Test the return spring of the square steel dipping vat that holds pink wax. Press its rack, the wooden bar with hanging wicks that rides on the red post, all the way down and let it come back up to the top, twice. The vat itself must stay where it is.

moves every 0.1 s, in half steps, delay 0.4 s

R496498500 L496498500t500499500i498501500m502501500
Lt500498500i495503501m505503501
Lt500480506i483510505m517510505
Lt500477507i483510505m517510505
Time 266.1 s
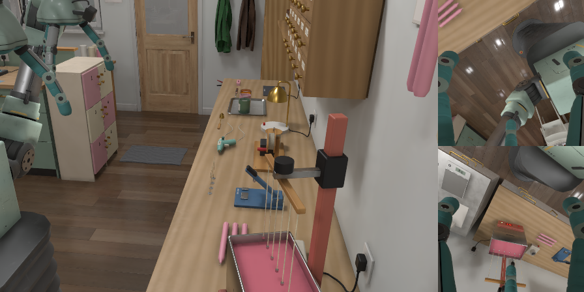C524 R423547379500600500509500600142t500418647i571541647m429541647e388525330 L419547453500600500491500400142t500582647i571459647m429459647e389525504

Lt500480505i483510504m517510504
Lt500490501i484509502m516509502
Lt500495500i488507501m512507501
Lt500495499i491505499m509505499
Lt500494499i494504499m506504499
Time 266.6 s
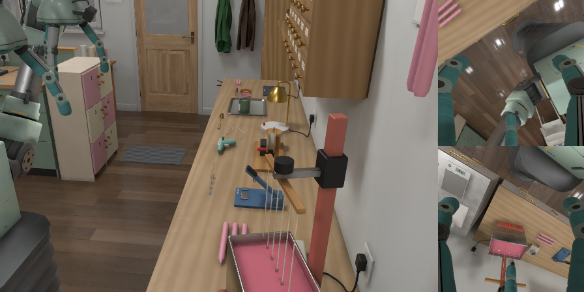C524 R422547379500600500509500600142t500418647i571541647m429541647e388525330 L419547453500600500491500400111t500562653i555468651m445468651e389525504

Lt500492498i495503498m505503498
Lt500490498i495503498m505503498
Lt500490497i495503498m505503498
Lt500489496i495503497m505503497
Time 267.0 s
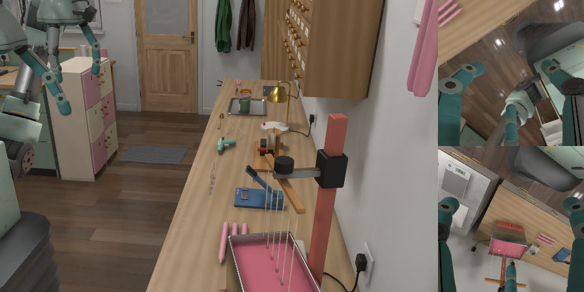C524 R422547379500600500509500600142t500418647i571541647m429541647e388525330 L419547453500600500491500400082t500553653i541477652m459477652e389525504

Lt500491496i495503497m505503497
Lt500495498i496502498m504502498
hold
hold
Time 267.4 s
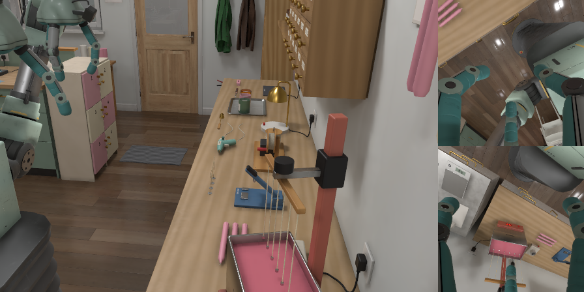C524 R422547379500600500509500600142t500418647i571541647m429541647e388525330 L419547453500600500491500400064t500541650i535480649m466480649e389525504

hold
L494496498
hold
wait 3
L520502493500504494500t500494500i495503500m505503500
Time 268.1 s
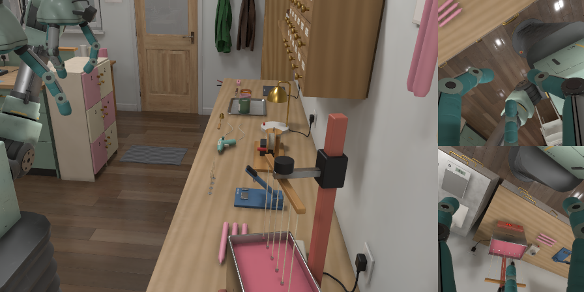C524 R423547379500600500509500600142t500418647i571541647m429541647e388525330 L419547453500600500491500400053t500534647i530483647m470483647e388525504

L547506485501510488500
L583510474501518478500t500494500i495503500m505503500
L610514466504522472500t500494500i495503500m505503500
L628518461504526468500t500494500i495503500m505503500
L634520457504528466500t500494500i495503500m505503500
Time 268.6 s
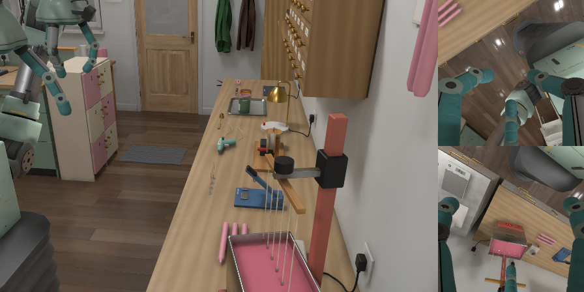C524 R422547379500600500509500600142t500418647i571541647m429541647e388525330 L420547452501600500490500400047t500531647i528484647m472484647e390526503

L636520457502528464500t500494500i495503500m505503500
L636520457502528464500t500494500i495503500m505503500
L636520459502528464500t500494500i495503500m505503500
L636520459502530464500t500494500i494503500m506503500
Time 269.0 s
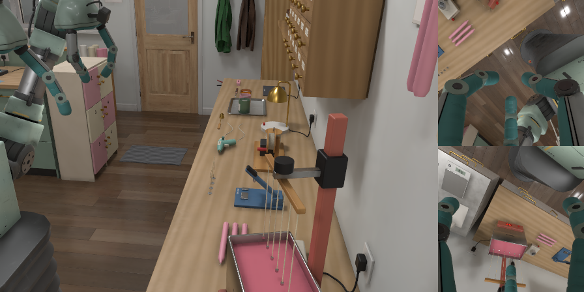C524 R423547379500600500509500600142t500418647i571541647m429541647e388525330 L437549448515599501479504402033t500523647i522487647m478487647e400527499

L638520459502530464500t500494499i494503499m506503499
L638520459502530464500t500494499i494503499m506503499
L638520459502528464500t500495500i495503500m505503500
L638520459502528464500t500496500i496503500m504503500
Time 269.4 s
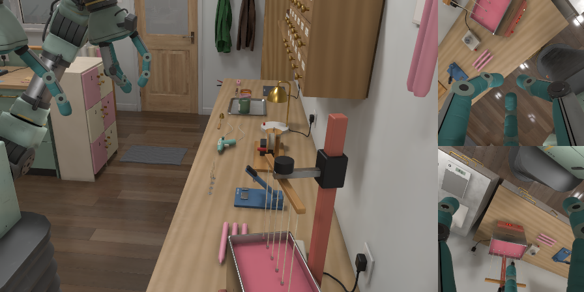C524 R422547379500600500509500600142t500418647i571541647m429541647e388525330 L459553441532595498466510406019t500516647i516491647m484491647e411531495

L638522461504528464500t500496500i496503500m504503500
L636520461504528464500t500496500i495503500m505503500
L630520463504526466500t500499500i498501499m502501499
L620518466502524468500t500496498i494504497m506504497
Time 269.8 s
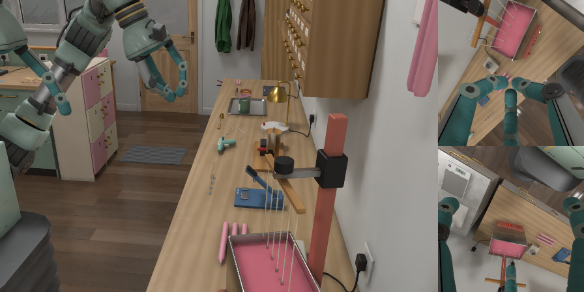C524 R423547379500600500509500600142t500418647i571541647m429541647e388525330 L481556435548587493454518413005t500509646i510494647m490494647e421537492

L598514471501520474500t500495497i494504496m506504496
L575510478501516480500t500495498i494504497
L545506486501512486500
R496498500 L522502493
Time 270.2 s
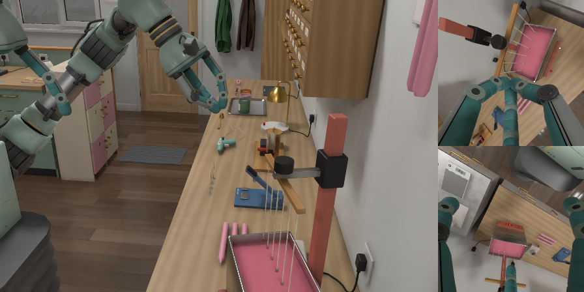C524 R423547379500600500509500600142t500418647i571541647m429541647e388525330 L503559429561578487447529421000t500507647i507496647m493496647e430544488

hold
hold
hold
hold
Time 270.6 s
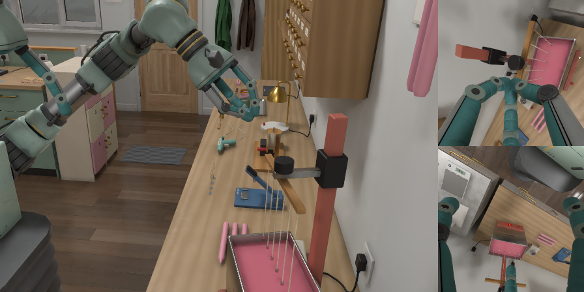C524 R423547379500600500509500600142t500418647i571541647m429541647e388525330 L515561425568571482443535425000t500507647i507496647m493496647e435548486

L524514493
L553534487i495503497m505503497
L577562480
L585582481
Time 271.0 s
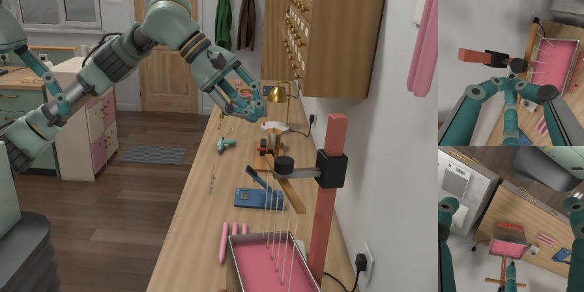C524 R422547379500600500509500600142t500418647i571541647m429541647e388525330 L516561425568571481443536426000t500507647i507496647m493496647e435548486

L567590484t500496498
L541590490
L516588497i495503497e531556516
L502594500m505503497
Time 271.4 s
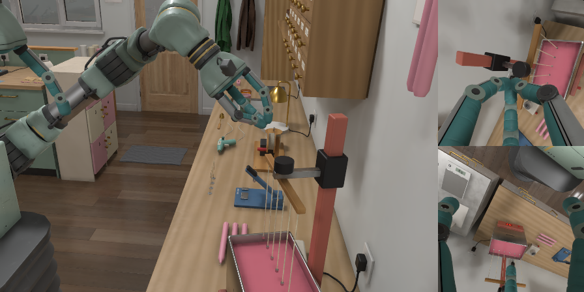C524 R422547379500600500509500600142t500418647i571541647m429541647e388525330 L523566423568571481443535426000t500506647i507496647m493496647e440553481

L496610502
L496628502t500494496i492505495m508505495
L498642502t500487491i482510487m518510487
L498650502t500478485i472517476m528517476
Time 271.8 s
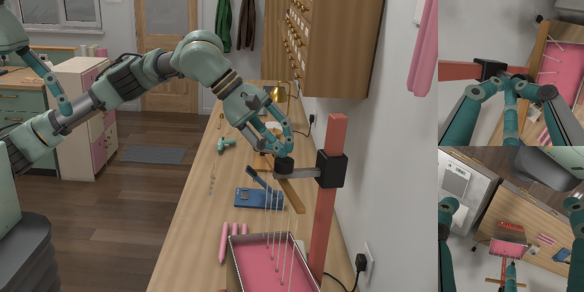C524 R423547379500600500509500600142t500418647i571541647m429541647e388525330 L531581421568571481443536426000t500506647i507496647m493496647e445561482

L498654502t500476483i469519472m531519472
L498656502
L498654502t500476483
L498646502t500476484
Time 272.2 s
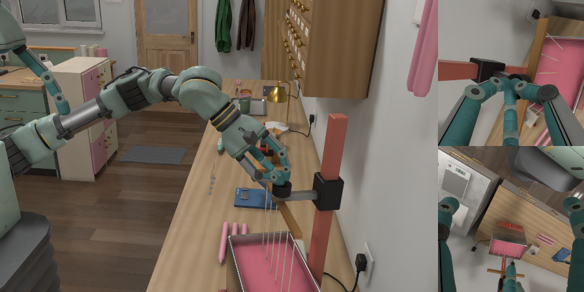C524 R422547379500600500509500600142t500418647i571541647m429541647e388525330 L531599421569570481443536426000t500505645i506495646m494495646e448571488

L498624502
L498598504
L498562504
L498536504
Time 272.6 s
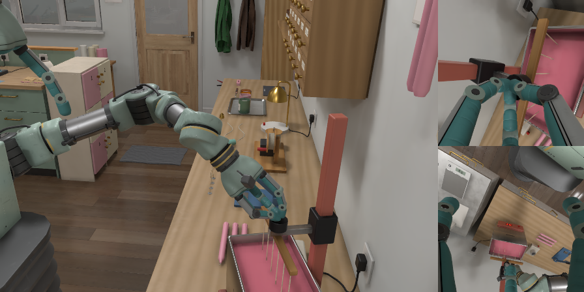C524 R422547379500600500509500600142t500418647i571541647m429541647e388525330 L531621421569570481443536426000t500504645i505495646m495495646e451583491

hold
hold
L500516504
hold
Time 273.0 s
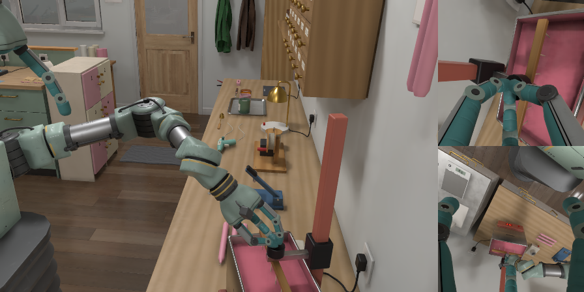C524 R423547379500600500509500600142t500418647i571541647m429541647e388525330 L531634421569570481443536426000t500503645i505495646m495495646e453589492

L500510504
L500484504
L500448504
L500406504
L498374504
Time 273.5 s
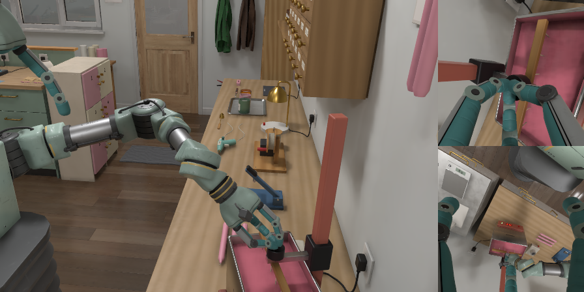C524 R422547379500600500509500600142t500418647i571541647m429541647e388525330 L531634421569569481443536426000t500503645i505495646m495494646e453589492

L496358502
L496352502
L496350502
L496348502
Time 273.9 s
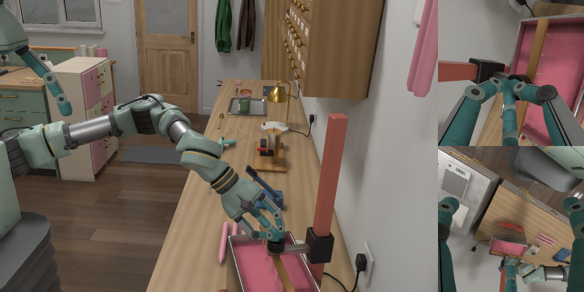C524 R423547379500600500509500600142t500418647i571541647m429541647e388525330 L531624421569570481443536426000t500503645i505495646m495495646e451583491

L496346500
L496348500
L496366500
L494390500t500477483
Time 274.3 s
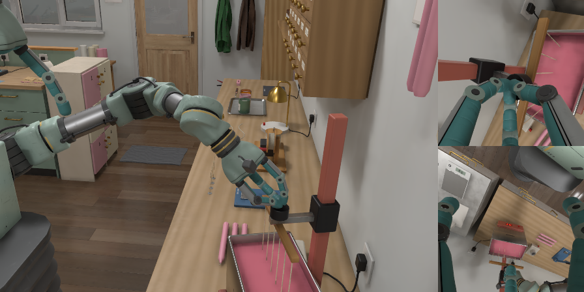C524 R423547379500600500509500600142t500418647i571541647m429541647e388525330 L531602422568570481443536426000t500503645i505495646m495495646e448571488

L494428500t500482488i475515480m524515480
L496458500t500489492i483511487m517511487
Lt500495496i491506494m509506494
Lt500500499i497502498m503502498
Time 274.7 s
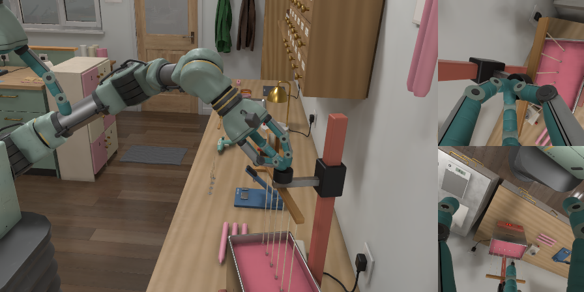C524 R423547379500600500509500600142t500418647i571541647m429541647e388525330 L531582422568571481443535426000t500504645i505495646m495495646e444561482

Li497501498
Lm503501498
L496498500
hold
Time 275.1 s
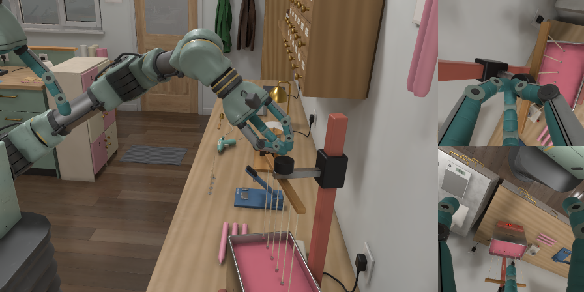C524 R423547379500600500509500600142t500418647i571541647m429541647e388525330 L531577422568571481443536426000t500506646i507495647m494495647e443558480

L496516500m504502498
L496550500
L498590502i496502498
L498622502e530568538
L498642502t500494497i491506495m510505495
L498654502t500484491i479513485m521513485
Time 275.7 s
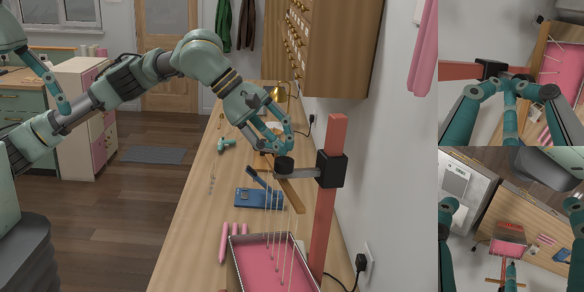C524 R422547379500600500509500600142t500418647i571541647m429541647e388525330 L531579421568570481443536426000t500506646i507495647m493495646e444559481

L498658502t500476484i469518473m530518473
L498660504t500476484i469518472m530518473
L498660502m530519473
L498658504
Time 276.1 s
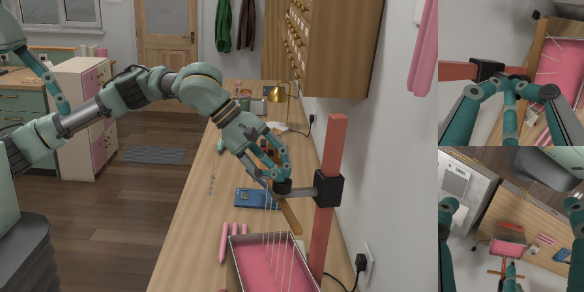C524 R422547379500600500509500600142t500418647i571541647m429541647e388524330 L531597421569570481443536426000t500505645i506495646m494495646e448569487

L498642502i470519473
L498618502m530520473
L498584502
L498552504
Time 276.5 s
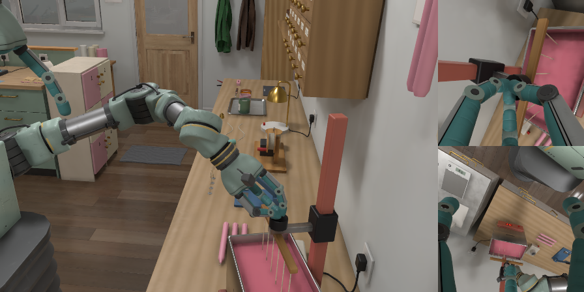C524 R422547379500600500509500600142t500418647i571541647m429541647e388525330 L531620421569570481443536426000t500503644i505495646m495494646e451581491

Li469520472
hold
hold
hold
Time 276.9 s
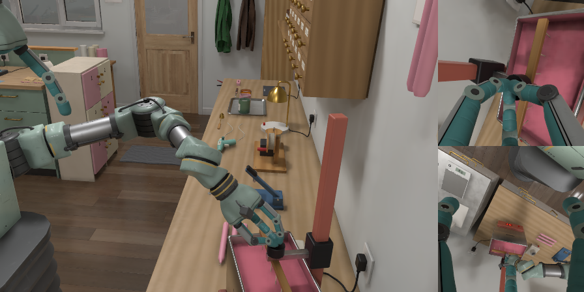C524 R423547379500600500509500600142t500418647i571541647m429541647e388525330 L531634421569570481443536426000t500503644i506495646m495494646e453589492

hold
L498482504
L498448504
L498404502
L498374502t500477484
L496358502
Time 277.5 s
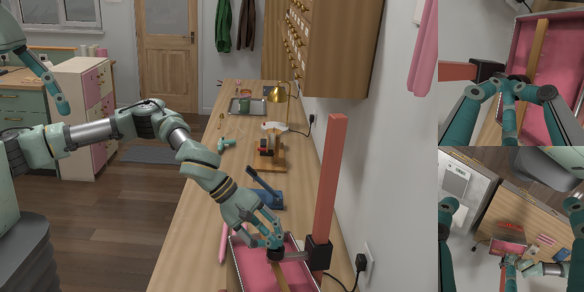C524 R422547379500600500509500600142t500418647i571541647m429541647e388525330 L531634421569569481443536426000t500503644i506495646m496494646e453589492

L496352502m530520472
L496350502
L496348500
L496348500
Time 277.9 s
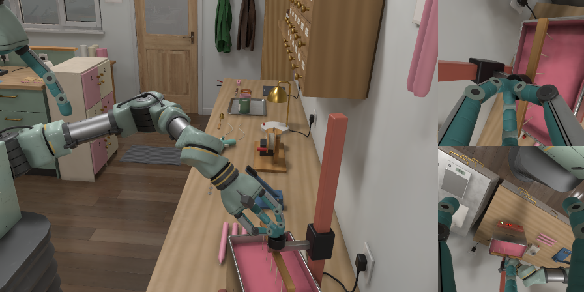C524 R423547379500600500509500600142t500418647i571541647m429541647e388524330 L531621421569570481443536426000t500503645i505495646m495495646e451580491

L496350500
L496366500
L496390500
L496426500
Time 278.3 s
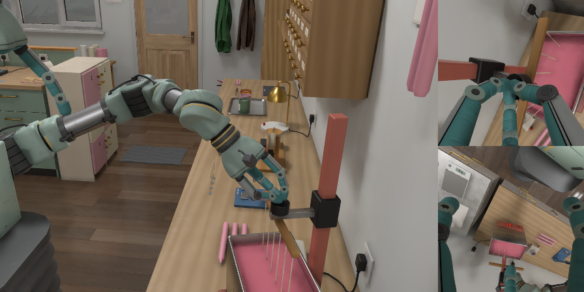C524 R423547379500600500509500600142t500418647i571541647m429541647e388524330 L531599422568571481443536426000t500503645i505495646m495495646e447568487

hold
L496482500
Li470519472m530519472
Lt500482488i475515480m524515480
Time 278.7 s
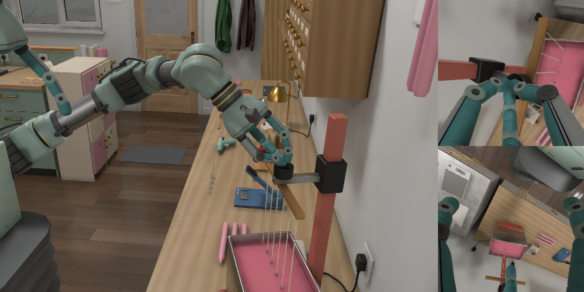C524 R423547379500600500509500600142t500418647i571541647m429541647e388524330 L531580422568571481443536426000t500504645i505495646m495495646e444559481

Lt500488492i483511487m517511487
Lt500495497i490506494m509506494
Lt500500499i497502498m503502498
L496496502m503502498
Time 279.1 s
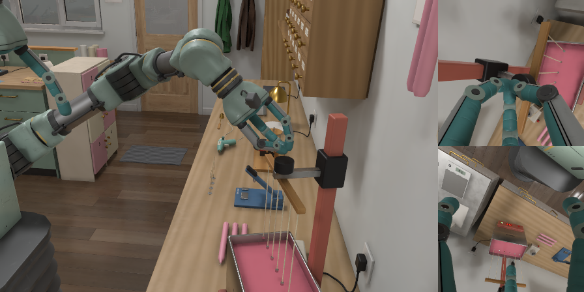C524 R423547379500600500509500600142t500418647i571541647m429541647e388524330 L531577421568571481443536426000t500504645i506495647m495495646e444558480

Lt500499499
Li496502498
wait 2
L480484505t500505502i502498501m498499501
L459466512t500532509i527484508m473484508
L431442518t500563505i551470505m449470505
L411424523t500564498i554468500m445468500
L404418527t500544492i541476492m458476492
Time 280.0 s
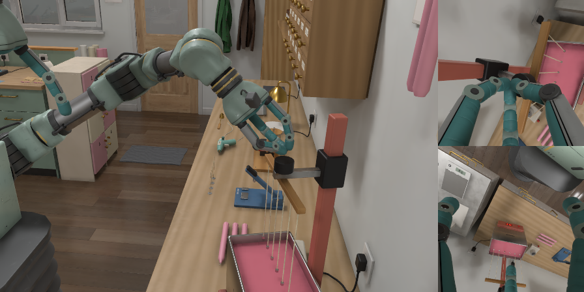C524 R423547379500600500509500600142t500418647i571541647m429541647e388524330 L531576422568571481443536426000t500507646i507495647m493495647e443558480

L407420525t500520494m478488493
L421434522i509496495
L439448515m497499498
L461468510
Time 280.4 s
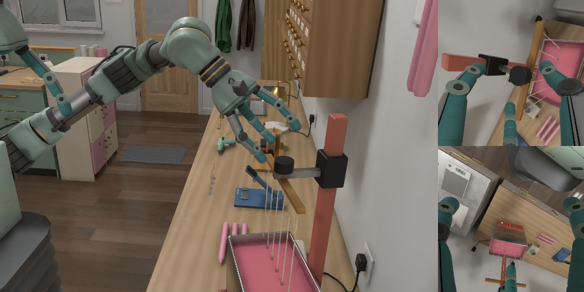C524 R423547379500600500509500600142t500418647i571541647m429541647e388524330 L522569424569570481443536426121t500571651i557465653m443465653e437551486

Lt500499500
L490492501i500501500m500501499
hold
hold
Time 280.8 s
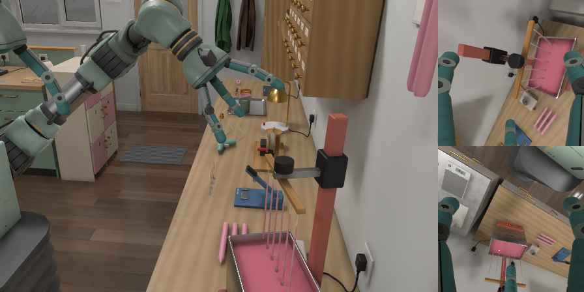C524 R422547379500600500509500600142t500418647i571541647m429541647e388525330 L510559427569570481443536426142t500583647i571458647m429458647e431546490

hold
hold
hold
hold
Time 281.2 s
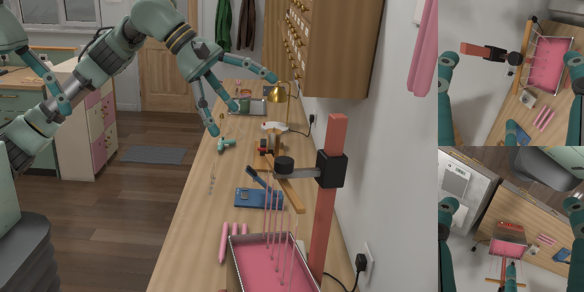C524 R423547379500600500509500600142t500418647i571541647m429541647e388525330 L509557428568571481443536426142t500582647i571459647m430459646e431545491

hold
hold
hold
hold
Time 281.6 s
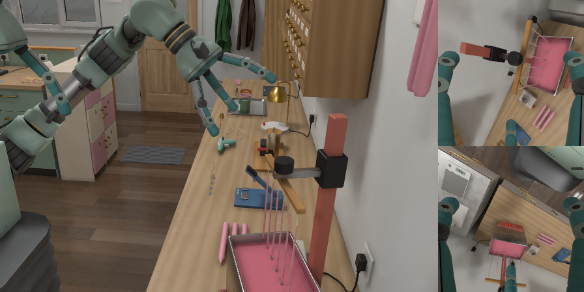C524 R423547379500600500509500600142t500418647i571541647m429541647e388524330 L509557428568571481443536426142t500582647i571459647m429459646e431545491

hold
hold
hold
hold
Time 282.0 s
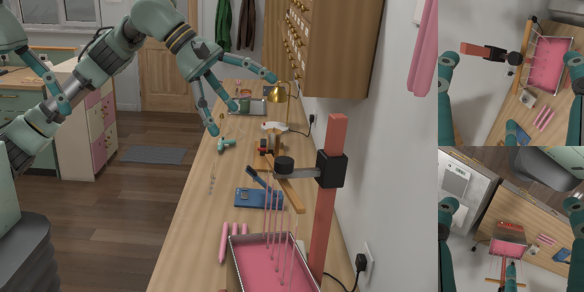C524 R423547379500600500509500600142t500418647i571541647m429541647e388524330 L509557428568571481443536426142t500582647i571459647m429459646e431545491

hold
hold
hold
hold
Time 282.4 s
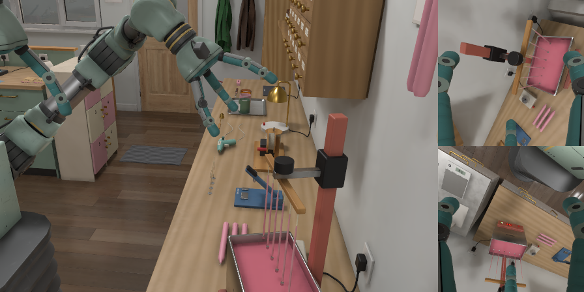C524 R423547379500600500509500600142t500418647i571541647m429541647e388524330 L509557428568571481443536426142t500582647i571459647m429459646e431545491

done
